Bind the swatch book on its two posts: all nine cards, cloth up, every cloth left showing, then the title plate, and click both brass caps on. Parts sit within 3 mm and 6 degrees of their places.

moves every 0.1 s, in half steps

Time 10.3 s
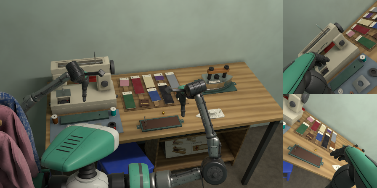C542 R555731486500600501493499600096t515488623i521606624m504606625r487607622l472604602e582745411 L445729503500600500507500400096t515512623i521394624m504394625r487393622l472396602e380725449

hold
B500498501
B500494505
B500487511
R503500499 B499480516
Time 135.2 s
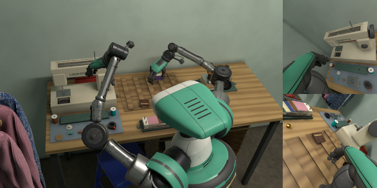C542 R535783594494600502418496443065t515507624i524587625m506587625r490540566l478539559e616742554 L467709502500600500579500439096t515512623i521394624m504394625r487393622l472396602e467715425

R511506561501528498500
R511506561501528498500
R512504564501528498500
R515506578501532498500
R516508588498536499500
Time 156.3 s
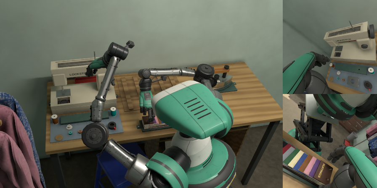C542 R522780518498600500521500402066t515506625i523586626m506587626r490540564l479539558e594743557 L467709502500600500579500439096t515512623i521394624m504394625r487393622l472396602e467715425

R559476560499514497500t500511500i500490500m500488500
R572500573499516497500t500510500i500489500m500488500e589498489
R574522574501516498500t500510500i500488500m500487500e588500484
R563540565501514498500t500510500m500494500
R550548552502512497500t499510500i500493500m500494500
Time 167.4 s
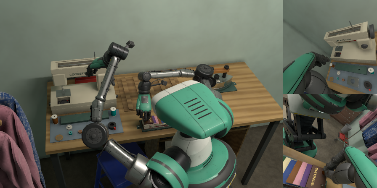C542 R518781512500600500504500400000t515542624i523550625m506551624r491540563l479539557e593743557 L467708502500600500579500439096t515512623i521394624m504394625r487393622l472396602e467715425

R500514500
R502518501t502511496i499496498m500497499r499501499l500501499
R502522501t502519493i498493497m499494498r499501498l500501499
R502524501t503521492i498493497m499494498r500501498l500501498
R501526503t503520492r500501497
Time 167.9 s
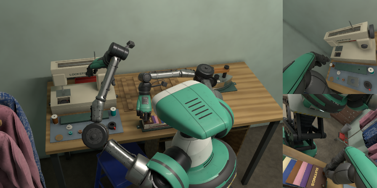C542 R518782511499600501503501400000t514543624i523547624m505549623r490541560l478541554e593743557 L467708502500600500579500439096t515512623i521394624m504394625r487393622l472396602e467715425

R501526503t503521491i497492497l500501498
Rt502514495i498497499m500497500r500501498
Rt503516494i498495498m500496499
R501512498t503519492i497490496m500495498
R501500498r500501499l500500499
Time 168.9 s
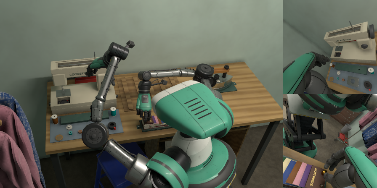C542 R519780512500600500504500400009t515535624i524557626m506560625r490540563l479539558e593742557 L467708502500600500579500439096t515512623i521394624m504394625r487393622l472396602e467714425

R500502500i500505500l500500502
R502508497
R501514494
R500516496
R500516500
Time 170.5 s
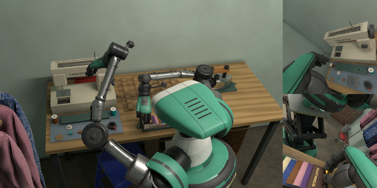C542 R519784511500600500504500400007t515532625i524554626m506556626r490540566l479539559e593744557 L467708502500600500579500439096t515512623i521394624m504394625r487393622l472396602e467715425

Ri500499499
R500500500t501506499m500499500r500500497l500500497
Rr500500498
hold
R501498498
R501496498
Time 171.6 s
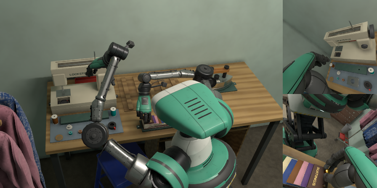C542 R519783511500600500504500400007t515534625i524555626m506557626r490541562l478539556e593744557 L467708503500600500579500439096t515512623i521394624m504394625r487393622l472396602e467715425

hold
R501500498
R501504498t500504499m500498499r500500499
Rt500501500i500499500m500499500r500500499
R501502498t500499500i500501500m500501500r500500501
Rt500499500i500502500m500502500r500500501
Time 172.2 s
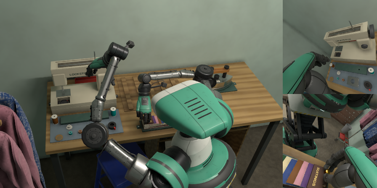C542 R519784511500600500504500400008t515533625i524555626m506557626r490540562l478539556e593744557 L467709503500600500579500439096t515512623i521394624m504394625r487393622l472396602e467715425

Rt500499500i500503500m500503500
R500500500t500498500i500503500m500503500
Rt501495499i500507500m500506500l500500501
Rt501494499i500508500m500506500r500500502l500500502
Rt500497500
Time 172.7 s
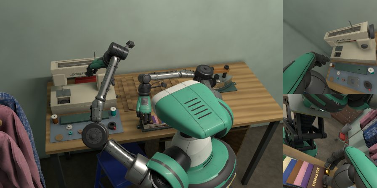C542 R519784511500600500504500400020t515528624i524563625m506564626r490540563l478539557e593744557 L467709502500600500579500439096t515512623i521394624m504394625r487393622l472396602e467715425

Rr500500502l501500502
R500498500t500501500r500500502
R500490500
R502478501l500500501
R502462504500502500500e504482500
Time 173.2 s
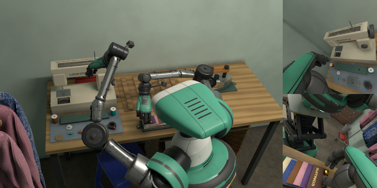C542 R519782511500600500504500400023t515528624i524566626m506566626r491540566l479539559e593743557 L467709503500600500579500439096t515512623i521394624m504394625r487393622l472396602e467715425

R506450513500504500500t500496500i499504500m500504500e512476500
R513444532500508500500t500491500i499509500m500508500
R522442551500514500500t500492500
R529442570500520500500
R535446583500524500500
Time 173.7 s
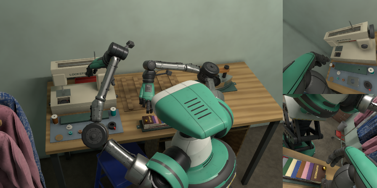C542 R522769519500600500496500400039t515520624i523574626m506573626r490540566l479539560e601739557 L467708502500600500579500439096t515512623i521394624m504394625r487393622l472396602e467715425

R538446590500524500500
R538448587501524498500
R533452579501522498500
R527458566501520498500
R520470548501514498500e514488497
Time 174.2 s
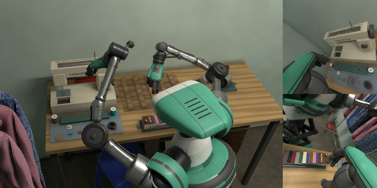C542 R532755543500600500473500404040t515519624i523575626m506574626r490540566l479539560e610738555 L467708503500600500579500439096t515512623i521394624m504394625r487393622l472396602e467715425

R513482529501508498500
hold
hold
hold
hold
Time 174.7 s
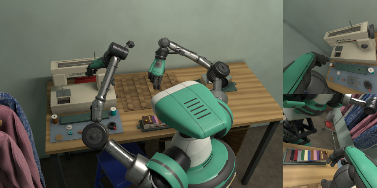C542 R534752547500600500469500405040t515519624i523575626m506574626r490540566l479539560e611736555 L467708502500600500579500439096t515512623i521394624m504394625r487393622l472396602e467715425

B500503495
B500510486
B501519473
B503528462
B504536451
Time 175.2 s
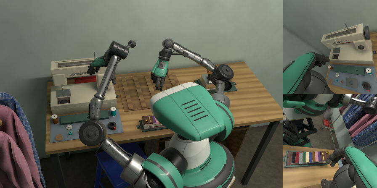C542 R537753545500600500464500407040t515519624i523575626m506574626r490540566l479539560e616736547 L468708505500600500576500435096t515512623i521394624m504394625r487393622l472396602e463715428

B505543442
B506548433
B507552427
B507555423
B507557421
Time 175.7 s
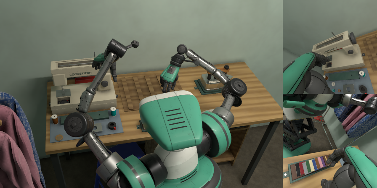C542 R548752535500600500443500418040t515519624i523575626m506574626r490540566l479539560e625736517 L472708512500600500559500419096t515512623i521394624m504394625r487393622l472396602e448715439

B508558420
B508557421
B507555424
B506551430
B506546437
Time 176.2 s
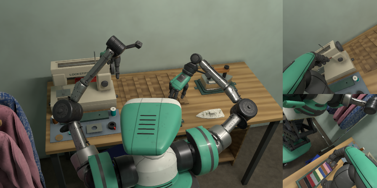C542 R558752519501600500421500439040t515519624i523575626m506574626r490540566l479539560e627736481 L478709520500600500531500405096t515512623i521394624m504394625r487393622l472396602e435715456

B505539445
B503532455
B502524466
B501516478
B501507490
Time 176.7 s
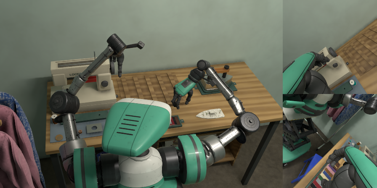C542 R561752510501600500413500452040t515519624i523575626m506574626r490540566l479539560e624736462 L483708523500600500517500401096t515512623i521394624m504394625r487393622l472396602e430715466

hold
B500501499
B500502497
B500504495
B500505494
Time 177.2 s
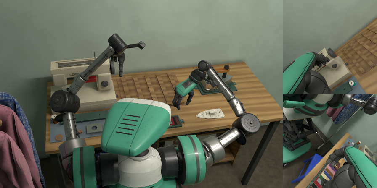C542 R562752509500600500412500453040t515519624i523575626m506574626r490540566l479539560e624736461 L484708523500600500515500401096t515512623i521394624m504394625r487393622l472396602e430715467

B500506492
B501506491
B501507490
B500508489
B500509488
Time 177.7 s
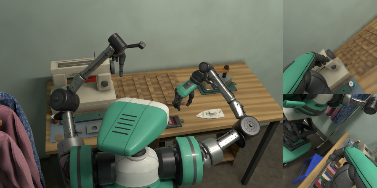C542 R563753507500600500410500456040t515519624i523575626m506574626r490540566l479539560e623736457 L485709524500600500512500401096t515512623i521394624m504394625r487393622l472396602e429715470

B501510487
B501510487
B501510486
B501510485
B501511485
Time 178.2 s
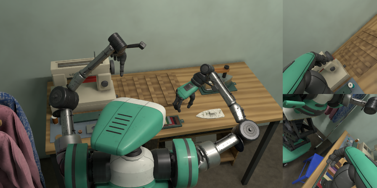C542 R563753504500600500408500460040t515519624i523575626m506574626r490540566l479539560e621736451 L486709525500600500507500400096t515512623i521394624m504394625r487393622l472396602e428715473

B500511485
B500511485
B501511485
B501511485
B501511485
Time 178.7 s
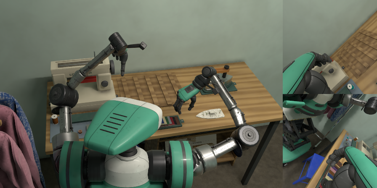C542 R564752500500600500406500465040t515519624i523575626m506574626r490540566l479539560e618736444 L488708525500600500502500400096t515512623i521394624m504394625r487393622l472396602e427715477

B501510486
B501509487
B500509488
B500508489
B501507490
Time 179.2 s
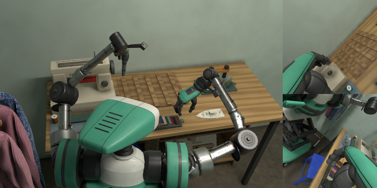C542 R564753497500600500405500470040t515519624i523575626m506574626r490540566l479539560e616736439 L489709526500600500497500400096t515512623i521394624m504394625r487393622l472396602e427715481

B501507491
R502500501 B500506492
B500505493
B500504495
B500503496
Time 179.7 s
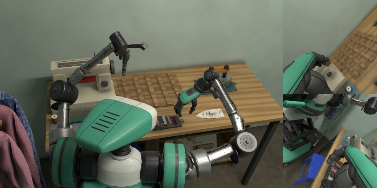C542 R564752496500600500404500472040t515519624i523575626m506574626r490540566l479539560e614736436 L490708526500600500494500400096t515512623i521394624m504394625r487393622l472396602e426715483

hold
hold
B501500499
B501501499
B500501499
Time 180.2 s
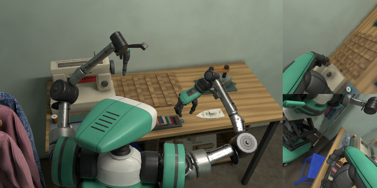C542 R564752495500600500404500473040t515519624i523575626m506574626r490540566l479539560e614736435 L491708526500600500493500400096t515512623i521394624m504394625r487393622l472396602e426715483

B500501498
B500502497
B500503497
B500503497
B500502496
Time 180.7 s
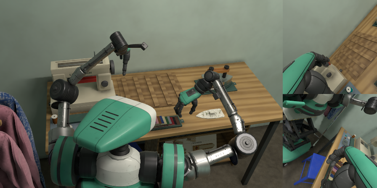C542 R564752495500600500403500474040t515519624i523575626m506574626r490540566l479539560e613736434 L491709526500600500493500400096t515512623i521394624m504394625r487393622l472396602e426715484

B500503496
B500503495
B500504495
B500504494
B501505494
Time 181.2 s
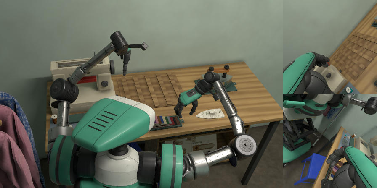C542 R564752494500600500403500476040t515519624i523575626m506574626r490540566l479539560e612736432 L491709526500600500491500400096t515512623i521394624m504394625r487393622l472396602e426715485

B501505494
B500505494
B500505493
B500505493
B500505493
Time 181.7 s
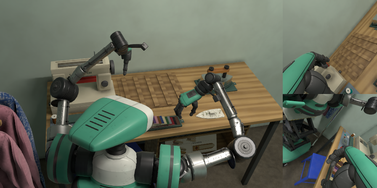C542 R564752492500600500403500478040t515519624i523575626m506574626r490540566l479539560e611736429 L492708527500600500489500401096t515512623i521394624m504394625r487393622l472396602e426715487

B500505493
B501505492
B501506492
B501506492
B500506492
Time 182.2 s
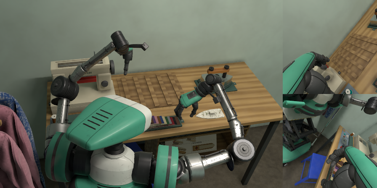C542 R564753490500600500402500481040t515519624i523575626m506574626r490540566l479539560e609736426 L493709527500600500486500401096t515512623i521394624m504394625r487393622l472396602e426715489

B500505492
B500499502
hold
hold
hold
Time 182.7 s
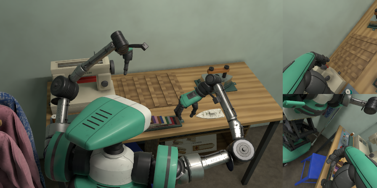C542 R564753490500600500402500481040t515519624i523575626m506574626r490540566l479539560e609736426 L494709527500600500485500401096t515512623i521394624m504394625r487393622l472396602e426715490

hold
hold
hold
hold
hold
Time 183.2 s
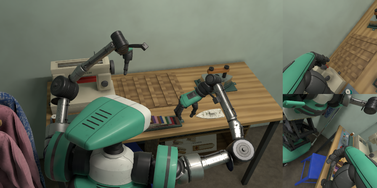C542 R564752490500600500402500481040t515519624i523575626m506574626r490540566l479539560e609736426 L493708527500600500485500401096t515512623i521394624m504394625r487393622l472396602e426715490

hold
hold
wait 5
B500498503
B500496506
B500494508
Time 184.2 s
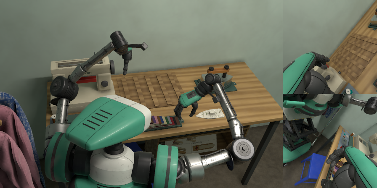C542 R564752491500600500402500480040t515519624i523575626m506574626r490540566l479539560e609736427 L492708527500600500486500401096t515512623i521394624m504394625r487393622l472396602e425715489

B500495506
B500501498
Li499500500m500508500r500502501
Li497500500m500530494r500525500l501510505
Li495500500m501553474r501555484l504540505
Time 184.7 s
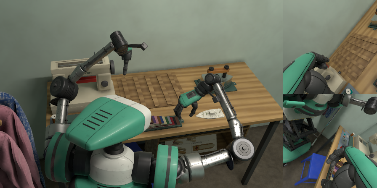C542 R564752491501600500402500480040t515519624i523575626m506574626r490540566l479539560e609736427 L492708527500600500486500401096t515512623i520394624m504406624r487401623l472398604e426715489

Li495500500m502550454r502559458l507562483
Lm502529458r502537446l506551456
Lr501512463l503523457
Ll500502475
Lm500500498r500499497l500499494
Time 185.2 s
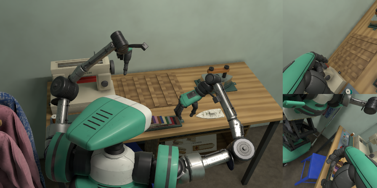C542 R564752491500600500402500480040t515519624i523575626m506574626r490540566l479539560e609736427 L493708527500600500486500401072t515512623i515395624m506457575r490460567l478462562e426715489

Lr500499499l501500498
L496498502t500495502i500511502l501499498
L484498507t500490502i500516502e480492495
L464496516499498497500t500489501i500515501e461486490
L443494528499496494500t500488500i500511500l500500499e443486486
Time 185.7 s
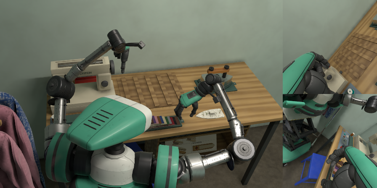C542 R564753491500600500402500480040t515519624i523575626m506574626r490540566l479539560e609737427 L488708529501600500487500401053t515501625i515411626m506456575r490460566l479461560e422713488

L424494540497496493500t500490500i500511500e434482480
L410492546495496492500t500489500i500511500e427482474
L402492548495496492500t500489500i500511500e435496479
L401492549497494493500t500490500i500512500e448504484
L402496552496494495500t500490500i500511500
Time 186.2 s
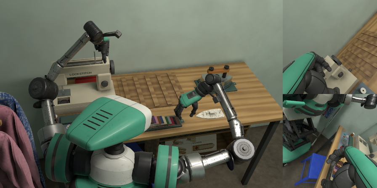C542 R564753491500600500402500480040t515519624i523575626m506574626r490540566l479539560e609736427 L467707540506600496491497400030t515486625i515427626m506456575r490460566l479461560e405711483

L403492550495494492500t500491500i500506500
L401492549495496492500t500490500i500504500
L401492549497496493500t500498499i500505499
L404494549497494493500t501490497i502513496m500500498r500500498l500500498
L404494549497494493500t500496500i500499500m500500499r501500500l501500500
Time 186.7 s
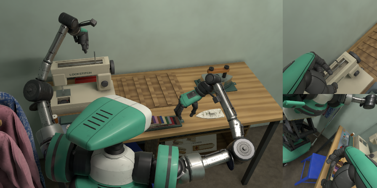C542 R564752491500600500402500480040t515519624i523575626m506574626r490540566l479539560e609736427 L439705555514599492496493400009t516473623i516441623m506456574r490460565l478461559e400713481

L402494548498494496500t500495500i500502500r500500499
L403500546499494497500t500491498i501506498m500500497r500500498l500500498
L405510540501494498500t499501500i499498500m500500501r500500501l500500501
L406522534504496500500t499503501i499493501r500500501l500500501e487498494
L405532528507494504500
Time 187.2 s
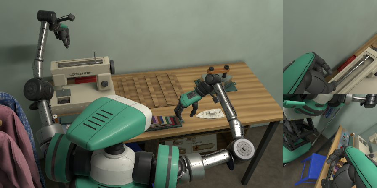C542 R564753491500600500402500480040t515519624i523575626m506574626r490540566l479539560e609736427 L416707565517598492499492400008t515470624i516438624m506456574r490460566l479461560e400711480

L404540523508494505500
L406546519510494506500
L406548519510496506500
L407548520510496506500
L407548520510494506500
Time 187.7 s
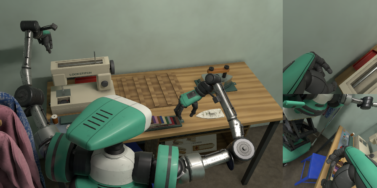C542 R564752491500600500402500480040t515519624i523575626m506574626r490540566l479539560e609736427 L388720572512599502504502400012t515472624i515435625m506456574r490460566l479461560e390719478

L411548518508494505500
L422552515508494498500
L442558511506496487500
L462564505500496477500
L480566502498496468500
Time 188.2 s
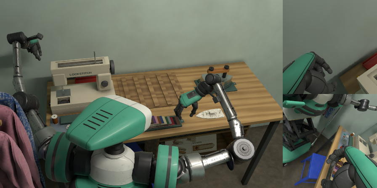C542 R564752491500600500402500480040t515519624i523575626m506574626r490540566l479539560e609736427 L373735575522597506509504401012t515472624i515435625m506456574r490460566l479461560e384727476

L493566500496496465500
L498554499497496467500
L501536498498496477500
L499520497498498487500
L501508498
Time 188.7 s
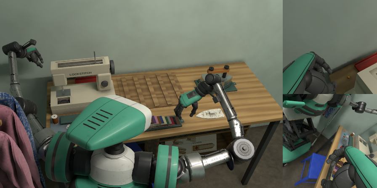C542 R564752491500600500402500480040t515519624i523575626m506574626r490540566l479539560e609736427 L373745575541591505512500401012t515472624i515435625m506456574r490460566l479461560e380734475

hold
hold
hold
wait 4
R500504500e500510504 L500504500
R499518502e500538514 L501520503e499528506
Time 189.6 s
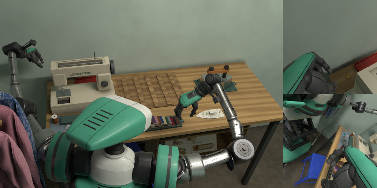C542 R564753491500600500402500480040t515519624i523575626m506574626r490540566l479539560e609737427 L373746575542591505512500401012t515472624i515435625m506456574r490460566l479461560e380735475

R500538504497500501500e502570523 L500540504e499558513
R501552506e501586524 L501558506497500501500e497578517
R502554504e502586523 L500558504e495580516
R502546501e503580521 L500548500e495576516
R499538497e502572523 L499538497e496568514
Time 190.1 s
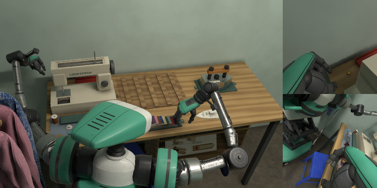C542 R564766492500600499402500480040t515519624i523575626m506574626r490540566l479539560e610757433 L373761576542591504512499401012t515472624i515435625m506456574r490460566l479461560e379753479

R499534497e501568522 L499534497e498562515
R498532499e501564522 L499532497e498558515
R498532499e501566524 L501530498e499558516
R499532497e498574529 L499530497e500562519
R500526496e496576537 L500520496e504560524
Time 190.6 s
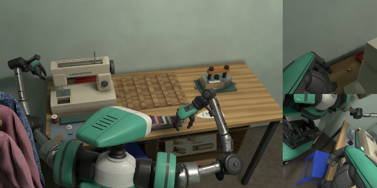C542 R564776492500600499402500480040t515519624i523575626m506574626r490540566l479539560e610776439 L373770576542591504513499401012t515472624i515435625m506456574r490460566l479461560e378770483

R500510496501500498500e497554531 L501504494503500499500e507542523
R500496496503500499500e498522515 L501492494e505518515
hold
hold
R500504500
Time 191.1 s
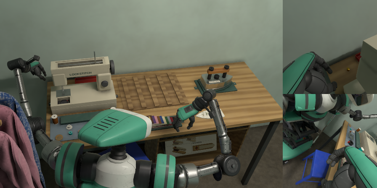C542 R564775491500600500402500480040t515519624i523575626m506574626r490540566l479539560e610782443 L373768574542591506513500401012t515472624i515435625m506456574r490460566l479461560e379775485

hold
Le495496497
L498498499e487488487
Le481482481
Le479480477
